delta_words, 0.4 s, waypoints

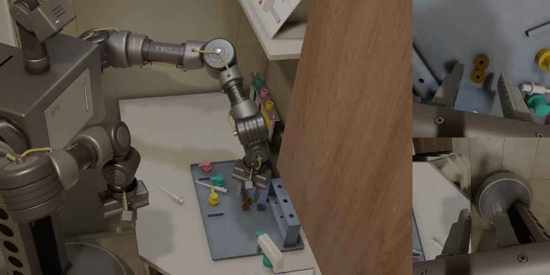R -138 1052 829, 0 100 0, -90 0 -44, 28. L 210 1257 1126, 0 100 0, -91 0 42, 45. Base. Camera 1327, 4 67 74, 100 -6 0

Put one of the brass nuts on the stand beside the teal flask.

R left 1 tipaway 0 L down 52 B500500500
